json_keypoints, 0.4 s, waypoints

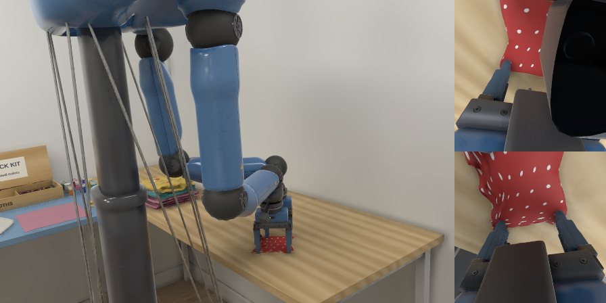R 312 -18 814, 1 1 -100, 82 -57 0, 82. L 385 67 814, -1 -1 -100, -79 61 0, 63. Base. Camera -304 -1041 1368, 42 88 -20, 89 -44 -7
{"right": {"points": [311.1, -18.6, 933.7, 270.3, 11.3, 813.6, 353.8, -46.5, 813.8]}, "left": {"points": [385.7, 68.3, 933.6, 351.8, 92.7, 813.6, 418.1, 42.0, 813.6]}, "base": [0.0, 0.0, 0.000]}

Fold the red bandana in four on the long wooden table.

{"right": {"points": [309.8, -20.6, 925.5, 267.5, 8.0, 805.3, 352.3, -50.6, 805.7]}, "left": {"points": [385.7, 73.7, 924.3, 348.7, 101.1, 805.0, 419.0, 47.6, 803.7]}, "base": [0.0, 0.1, 0.000]}
